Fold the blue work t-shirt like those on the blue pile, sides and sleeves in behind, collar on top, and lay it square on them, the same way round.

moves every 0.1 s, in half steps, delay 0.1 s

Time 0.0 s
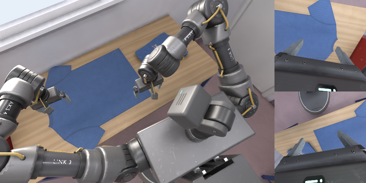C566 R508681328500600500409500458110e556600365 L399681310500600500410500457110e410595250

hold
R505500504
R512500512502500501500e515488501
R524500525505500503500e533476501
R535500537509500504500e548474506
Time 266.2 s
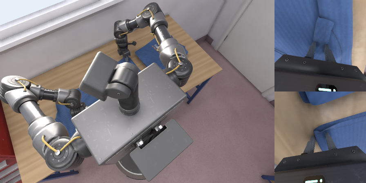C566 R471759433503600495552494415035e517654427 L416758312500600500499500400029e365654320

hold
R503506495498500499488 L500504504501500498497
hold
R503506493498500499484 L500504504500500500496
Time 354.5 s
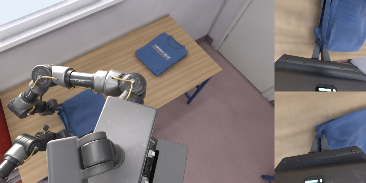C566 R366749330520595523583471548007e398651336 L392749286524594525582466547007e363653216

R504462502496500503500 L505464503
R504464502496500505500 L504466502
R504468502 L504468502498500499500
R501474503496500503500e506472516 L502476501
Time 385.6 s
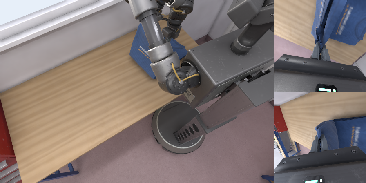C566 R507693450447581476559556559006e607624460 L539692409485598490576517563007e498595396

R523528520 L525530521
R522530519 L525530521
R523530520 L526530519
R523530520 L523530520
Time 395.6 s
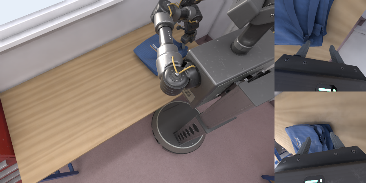C566 R556736490451584478561552560065e638647473 L589739450516598509575482563065e528644419

R510484507 L515496514507500490500
R508480506 L514494513507498490500
R508476506501502498500 L513492511506498492500
R510474507502502496500 L508490506503500493500
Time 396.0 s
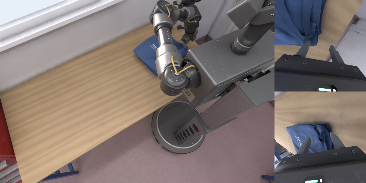C566 R558733491451584478561551560065e640644474 L592738453521597514574475563065e526645419

R510472507504500495500 L505484503503500495500
R507466508504500495500 L504476502
R506462505503500493500 L504468502
R506458505503500493500e495456496 L502462501501500498500
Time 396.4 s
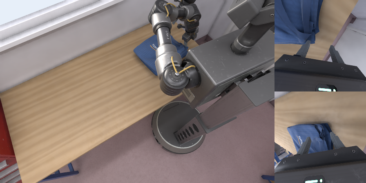C566 R560728493453586480563548561065e641640473 L592735453524596515573472563065e525644419

R505458503503500493500 L500460500
R502458501505502494500 L496460498499500502500
R498458499504502491500 L495462497498500504500
R496456498504500491500 L493460492497500505500
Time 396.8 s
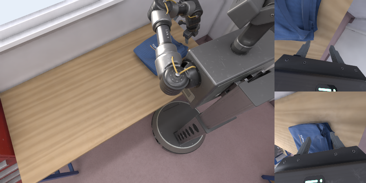C566 R560718493458589483566543562065e640631472 L592726453523596515573473563065e524638419

R495456496504500491500 L489458490497500505500
R493456492505500494500 L486456487496500505500
R491456491505500494500 L485456486496500505500
R489458490503500493500 L483458485
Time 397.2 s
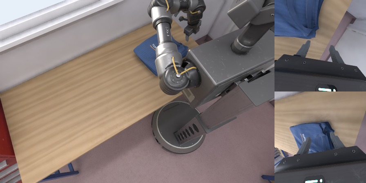C566 R559710492462592486568537563065e638623470 L590718451520597512574477563065e523631418

R489462490503500493500 L483462485498500504500e491462491
R489470490503502495500 L486466489498500504500
R490474493502500496500 L487472489
R494480495502500496500 L493480492
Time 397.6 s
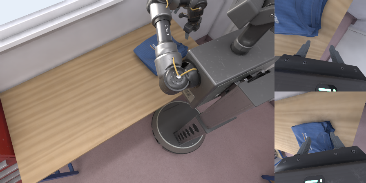C566 R557703491466593488570534563065e635618468 L587711448518598512574479564065e521625416

R495486497 L494488495499500502500
hold
L498496499
hold
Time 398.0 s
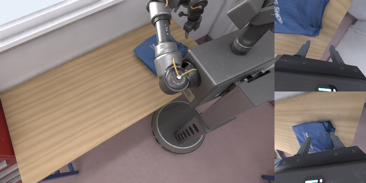C566 R556702490467594489570532563065e633617468 L586709448517598511574479564065e520623416

hold
R501500498
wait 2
R499498497 L495498496
R498496495502500501503 L489496490500502500500
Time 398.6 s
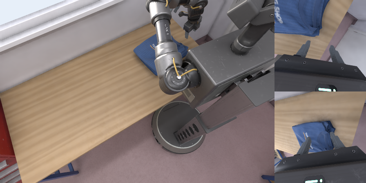C566 R557702490467594489570532563065e634617468 L586709447517598511574479564065e520623415

R495492491503500499500 L478492485
R494490488503500499506 L468488478499502502503
R491486482504500497500 L458484468501502503500
R491484478505502498504 L448480461501502503503
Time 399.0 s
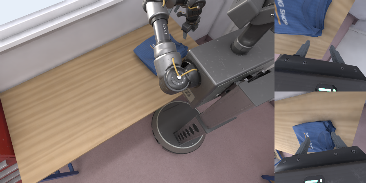C566 R555700488467594490570531564072e633615467 L580707444517598511575480563068e514621414

R491482473507502499500 L438478454501504503500
R490480471507500499505 L429476450501504503503
R491480469506500496500 L426476446501504503500
R491480469506500496505 L422476446501504503500e426472460
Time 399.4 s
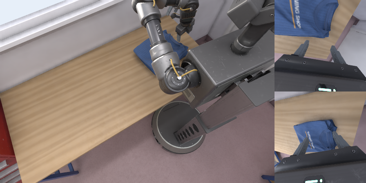C566 R554696483468595495571527565081e633611465 L567703434515598512577480561073e500617409

R492480467508500497500e494470486 L420478445500504504500e426472455
R492480465508500497505 L418480445500504504505e423474452
R494482466508502497500 L420482445e425480448
R498484468505502498503 L419484447501504503500
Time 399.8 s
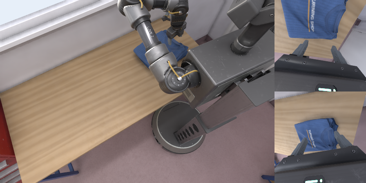C566 R552693476470595500572522566091e631606463 L552699424514598513579481558078e486612399

R498484468505500498500 L418488449500504504500
R499484466505500498503 L417490451500504504504
R500486464505500498500 L419492452500504504500
R501486465505502498503 L417492451501504503500
